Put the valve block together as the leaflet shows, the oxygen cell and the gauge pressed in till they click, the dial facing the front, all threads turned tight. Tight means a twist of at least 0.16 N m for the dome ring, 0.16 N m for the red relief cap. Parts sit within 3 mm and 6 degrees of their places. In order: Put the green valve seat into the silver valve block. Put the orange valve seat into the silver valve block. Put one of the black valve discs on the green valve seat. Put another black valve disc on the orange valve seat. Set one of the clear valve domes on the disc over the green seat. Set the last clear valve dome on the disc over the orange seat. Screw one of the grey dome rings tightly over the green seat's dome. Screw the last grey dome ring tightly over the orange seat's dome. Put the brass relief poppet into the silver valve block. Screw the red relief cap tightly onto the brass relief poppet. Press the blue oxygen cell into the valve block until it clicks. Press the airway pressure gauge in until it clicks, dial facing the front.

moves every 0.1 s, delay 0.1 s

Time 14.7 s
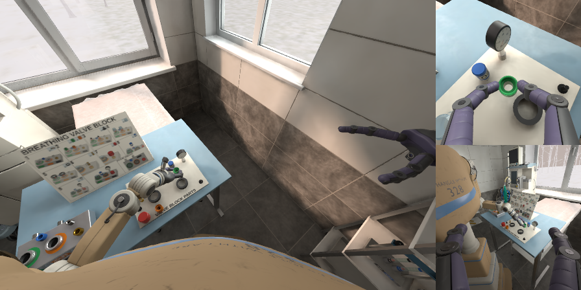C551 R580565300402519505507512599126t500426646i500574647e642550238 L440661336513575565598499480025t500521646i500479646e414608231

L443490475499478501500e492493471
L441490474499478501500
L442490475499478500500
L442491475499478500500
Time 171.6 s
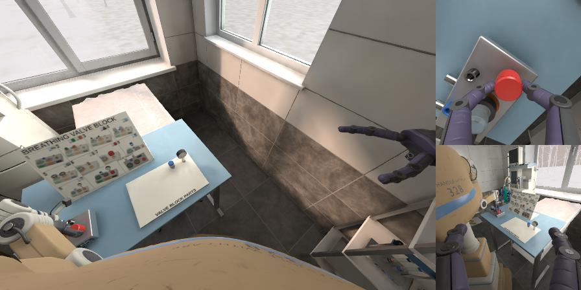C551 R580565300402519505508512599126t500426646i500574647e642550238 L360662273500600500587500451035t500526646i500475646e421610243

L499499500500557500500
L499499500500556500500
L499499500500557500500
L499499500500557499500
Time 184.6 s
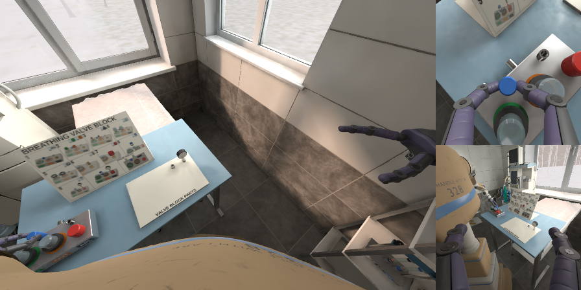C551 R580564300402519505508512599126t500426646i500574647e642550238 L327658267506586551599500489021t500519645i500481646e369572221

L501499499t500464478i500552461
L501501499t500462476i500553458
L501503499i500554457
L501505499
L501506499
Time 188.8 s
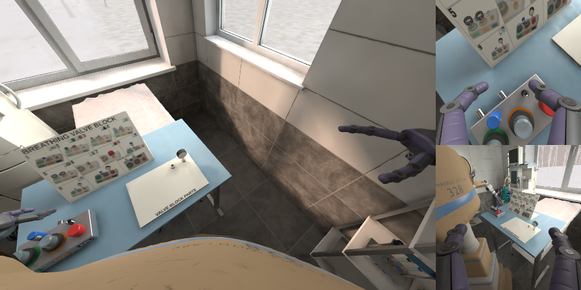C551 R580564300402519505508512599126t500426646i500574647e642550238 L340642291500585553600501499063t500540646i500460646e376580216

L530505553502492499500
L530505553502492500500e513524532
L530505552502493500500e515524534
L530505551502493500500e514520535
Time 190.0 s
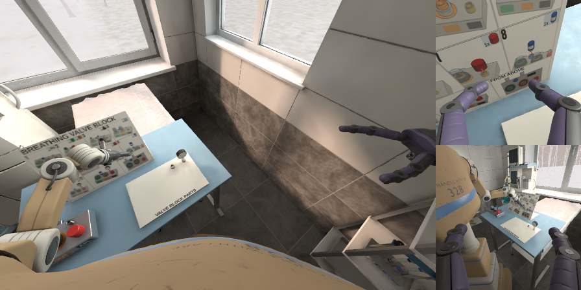C551 R580564300402519505507512599126t500426646i500574647e642550237 L385649352480581555595501533063t500540646i500460646e397600254

L561498509504492501500e509500515
L561497507503493501500e506496524
L562497507503493501500e509492534
L561498507503493501500e516490540
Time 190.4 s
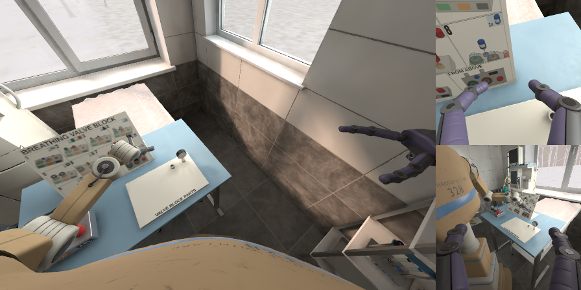C551 R580564300402519505507512599126t500426646i500574647e642550238 L411648357472578556590501543063t500540646i500460646e400599264

L561498506503493501500e527490542
L560498506503493501500e540492539
L558499506503494501500e549493534
L551501505502495501500e553495524
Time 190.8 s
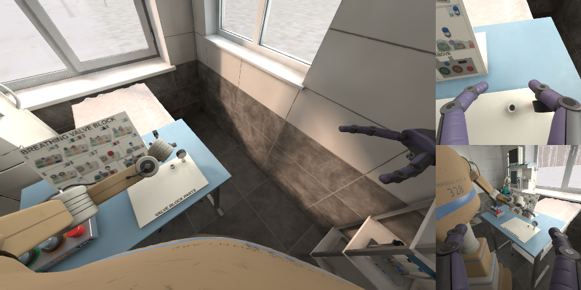C551 R580565300402519505507512599126t500426646i500574647e642550237 L436647361465575556585500553063t500540646i500460646e415595280

L537505503501496501500
L522507501501497501500
L510505500
hold
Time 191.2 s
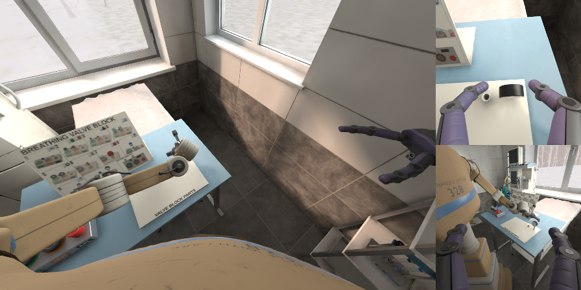C551 R580565300402519505507512599126t500426646i500574647e641550237 L450650363460573556582501558063t500540646i500460646e428594284

hold
hold
hold
hold
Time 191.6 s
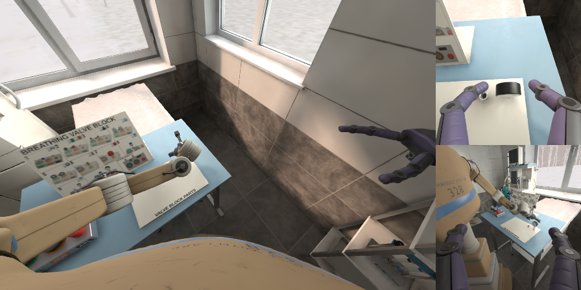C551 R580565300402519505507512599126t500426646i500574647e641550237 L450650363460573556582500557063t500540646i500460646e429594284

L498499498
L497499498
hold
hold
hold
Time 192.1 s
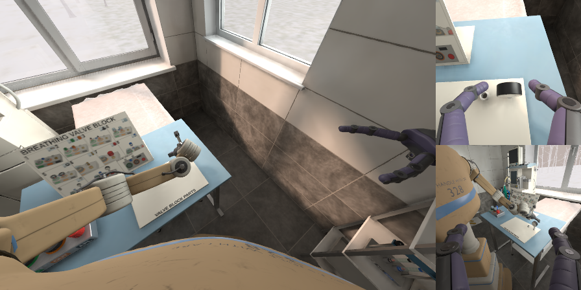C551 R580565300402519505507512599126t500426646i500574647e641550237 L450650362460573556582500557063t500540646i500460646e428594283

L499509499500499499500
L499518499500498500500e518504494
L499521498500498500500e521504493
L499516498e518503495
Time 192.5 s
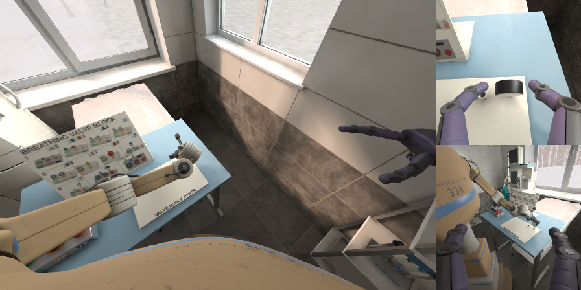C551 R580565300402519505507512599126t500426646i500574647e641550237 L450656362459573555580500559063t500540646i500460646e433596282

L499509498
hold
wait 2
L499499499
Lt500495500i500505500
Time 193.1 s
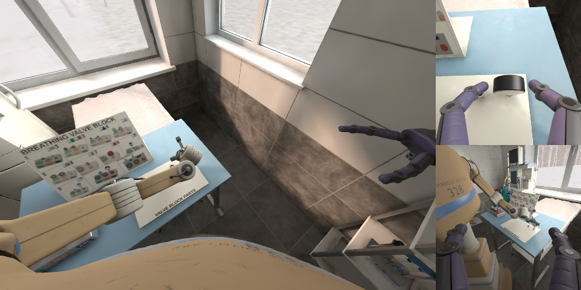C551 R580564300402519505507512599126t500426646i500574647e641550237 L450659362459573555580500559063t500540646i500460646e436596281

hold
Lt500495500i500505500
Lt500495500i500505500
Lt500495500i500505500
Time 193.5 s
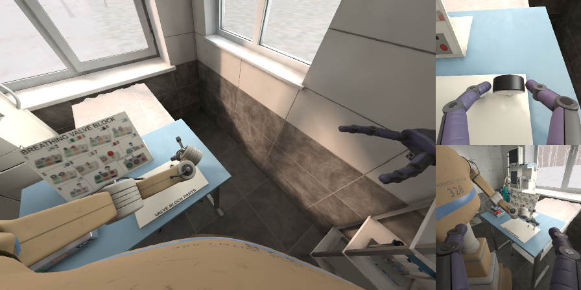C551 R580564300402519505507512599126t500426646i500574647e641550237 L450659362459573555580500559052t500534646i500466646e436596281

Lt500495500i500505500
Lt500495500i500505500
Lt500495499i500508499
Lt500485496i500523494
Lt500475491i500536486
L498496499t500473490i500539483
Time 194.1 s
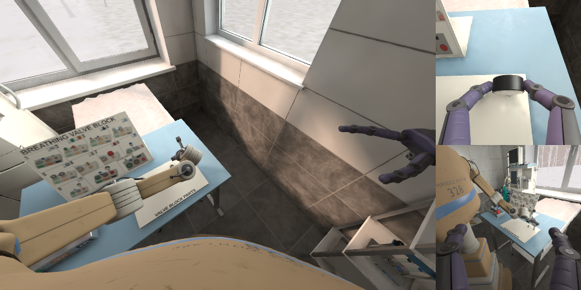C551 R580565300402519505507512599126t500426646i500574647e641550237 L450659362459573555580500559043t500530646i500470646e436596281

L498492499t500472489i500540482
L499487499t500472490i500540483
L499483498
L491482497
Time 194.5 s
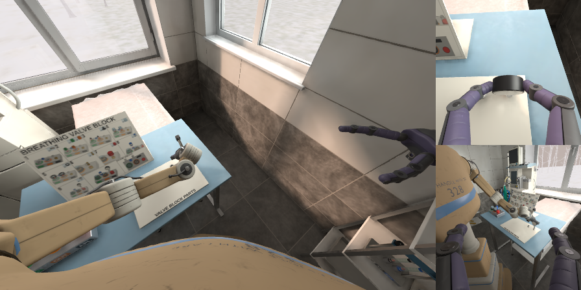C551 R580564300402519505507512599126t500426646i500574647e641550237 L450655362460573555581500559042t500529645i500470646e433596281

L478481493500499500500
L463487487
L450495483
L442501481
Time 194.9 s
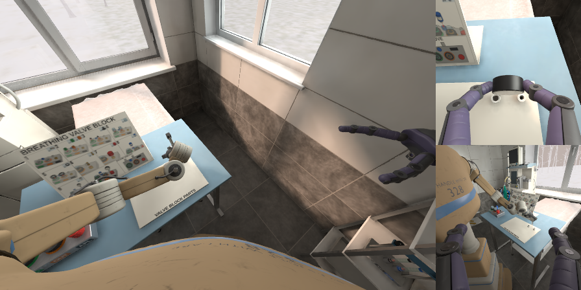C551 R580565300402519505507512599126t500426646i500574647e641550237 L436650358459573554580500560042t500529645i500470646e418597278

L439504481500499500500e455505472
L441504481e461504468
L441505481e468504463
L441505480e473504458
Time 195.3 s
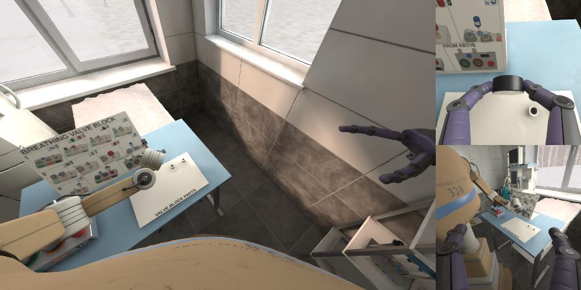C551 R580564300402519505507512599126t500426646i500574647e642550237 L411652350459574554580500560042t500529645i500470646e401599264

L443503478500499500500e477503458
L444501473e479500456
L446498467500500500500e480496452
L451495461e481492450
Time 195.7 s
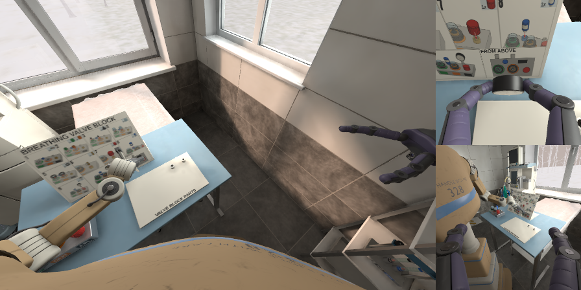C551 R580564300402519505507512599126t500426646i500574647e642550237 L389654339459574554580500560042t500529645i500470646e392599244

L456492456e483489449
L460489451e484484447
L464488449500501501500e486479447
L466487450e496480448
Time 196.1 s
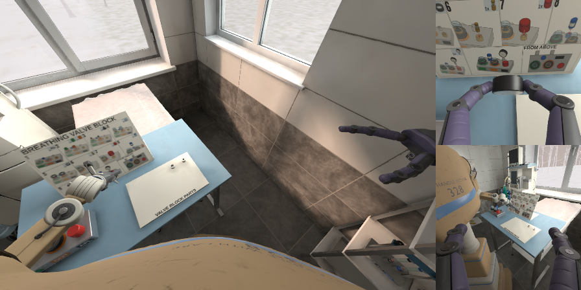C551 R580564300402519505507512599126t500426646i500574647e642550238 L372650319460574554580500559042t500529645i500470646e385592221

L466487449e502479449
L467487449501500500500e508480451
L466487448501501500500e518485454
L467488451e527493462
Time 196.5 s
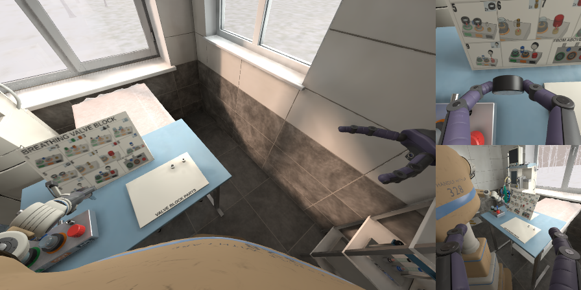C551 R580564300402519505507512599126t500426646i500574647e642550238 L359645298461573556582499558042t500529645i500470646e389584201

L469489452500500501500e529497470
L475494461500500501500e524500480
L482500472e519504490
L489502484e513505497
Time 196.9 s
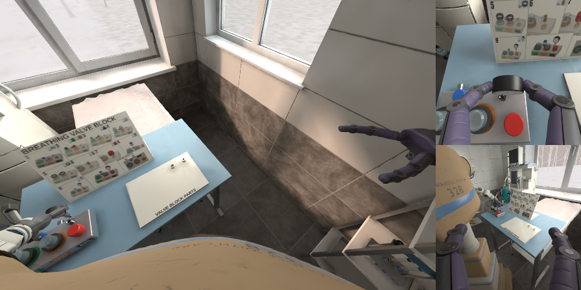C551 R580564300402519505507512599126t500426646i500574647e642550239 L349642282461573556582500557042t500529645i500470646e400584191

L495501494
L498500498
hold
hold
hold
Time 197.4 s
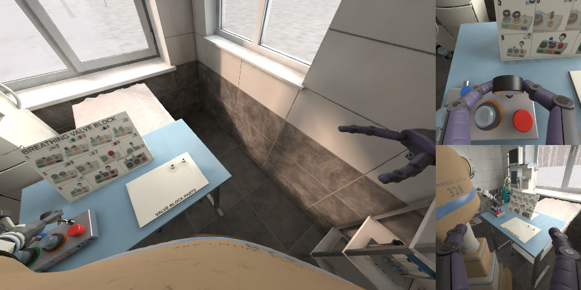C551 R580564300402519505508512599126t500426646i500574647e642550238 L347643280461573556582500558042t500529645i500470646e401585191

L500499500
hold
L500499500
hold
L500499500
hold
L500500499
L500501499500501500500
L501503499
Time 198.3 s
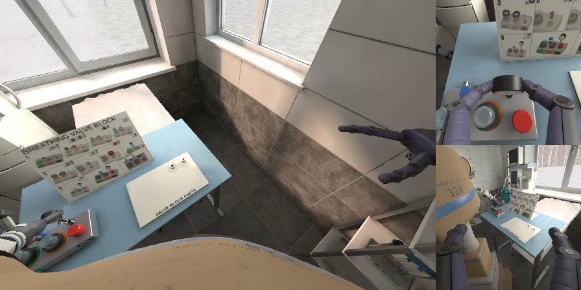C551 R580564300402519505508512599126t500426646i500574647e642550238 L348643280461573556582500557042t500529645i500470646e401585191

L500504499
L500504499
L500504499
L499505499
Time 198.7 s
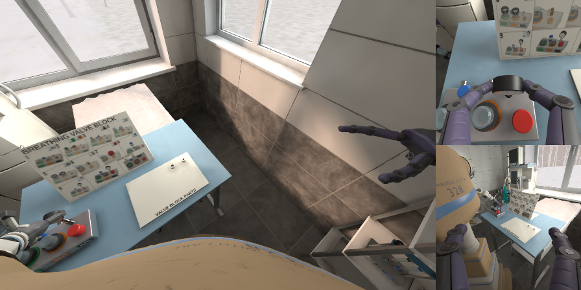C551 R580564300402519505508512599126t500426646i500574647e642550238 L348646280461573556582500557042t500529645i500470646e402586192

L499505499
L500505500
L500505500
L500505499
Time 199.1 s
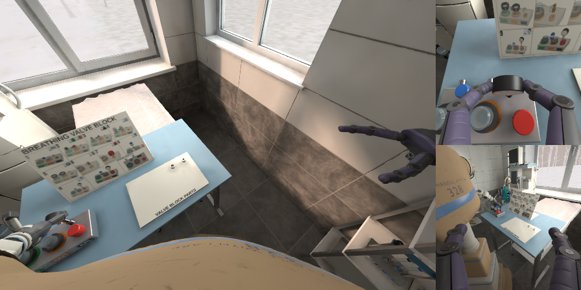C551 R580564300402519505508512599126t500426646i500574647e642550238 L348648280461573556582500557042t500529645i500470646e403587193

hold
hold
L500501500t500468487i500546477
L500503500t500459480i500556464
